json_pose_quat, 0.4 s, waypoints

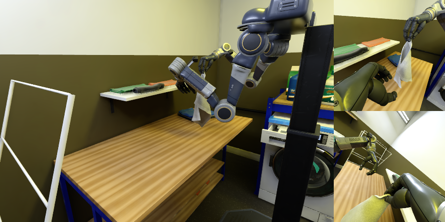R 465 -86 1273, 16 36 -92, 38 84 39, 0, tips 14 41 125, 22 51 126, 4 52 126, -13 47 122, -27 49 109. L 420 122 1181, -24 -56 -79, -84 52 -12, 36, tips 15 -21 125, 21 -72 125, 4 -72 125, -12 -73 121, -28 -75 109. Base. Camera -140 989 1354, 63 -72 -28, -76 -65 -3
{"right": {"position": [0.465, -0.086, 1.273], "rotation": [0.042, 0.204, 0.958, 0.195], "gripper": 0.000, "thumb": [0.014, 0.041, 0.125], "index": [0.022, 0.051, 0.126], "middle": [0.004, 0.052, 0.126], "ring": [-0.013, 0.047, 0.122], "little": [-0.027, 0.049, 0.109]}, "left": {"position": [0.420, 0.122, 1.181], "rotation": [0.252, 0.444, -0.836, 0.203], "gripper": 0.036, "thumb": [0.015, -0.021, 0.125], "index": [0.021, -0.072, 0.125], "middle": [0.004, -0.072, 0.125], "ring": [-0.012, -0.073, 0.121], "little": [-0.028, -0.075, 0.109]}, "base": [0.000, 0.000, 0.000]}

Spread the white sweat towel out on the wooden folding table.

{"right": {"position": [0.455, -0.087, 1.271], "rotation": [0.025, 0.117, 0.974, 0.194], "thumb": [0.018, 0.071, 0.111], "index": [0.019, 0.032, 0.117], "middle": [0.005, 0.042, 0.121], "little": [-0.028, 0.050, 0.109]}, "left": {"position": [0.432, 0.115, 1.167], "rotation": [0.311, 0.417, -0.831, 0.200], "thumb": [0.015, -0.022, 0.124], "index": [0.021, -0.073, 0.125], "ring": [-0.012, -0.074, 0.121], "little": [-0.028, -0.076, 0.109]}}
